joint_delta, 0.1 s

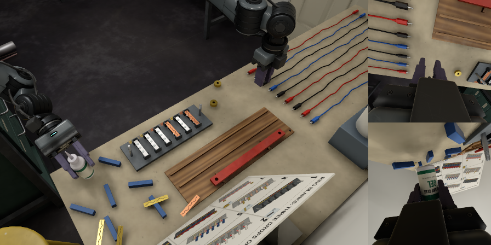R joints -2 48 -79 88 54 -1 -124, 336 -252 87, 89 26 -38, -22 97 13, 38. L joints -16 -3 10 106 37 -90 -38, 309 339 105, 0 0 -100, 15 -99 0, 22. Torso joints 757. Base. Camera 747 -177 710, -53 28 -80, 47 88 0

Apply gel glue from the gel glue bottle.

R504463494428513522456492 B500500500
